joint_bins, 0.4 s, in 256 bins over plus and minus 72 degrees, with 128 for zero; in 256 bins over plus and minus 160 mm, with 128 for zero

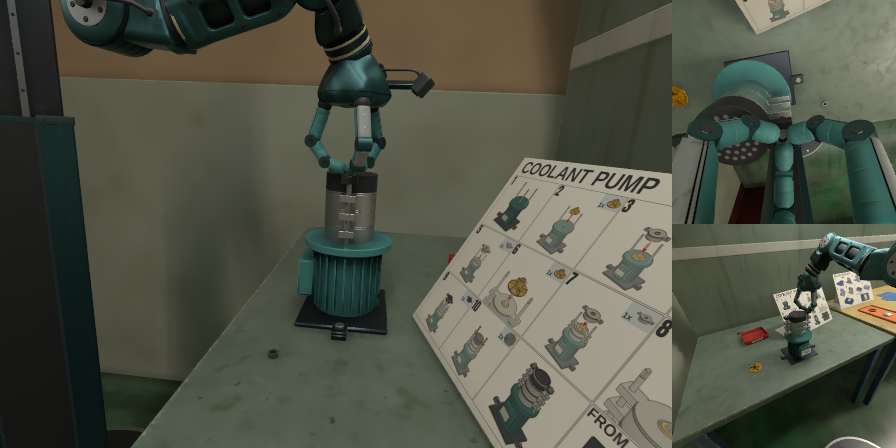R joints -35 27 79 32 -81 129, 449 329 232, 0 0 -100, -2 -100 0, 9, tips 0 -14 138, 10 6 138, -11 6 138. Torso joints 834. Base. Camera 811 -70 287, -67 70 -23, 71 70 5

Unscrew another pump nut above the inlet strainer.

130 148 91 143 89 51 0 128 133 124 121 125 122 135 124 123 128 128 128 128
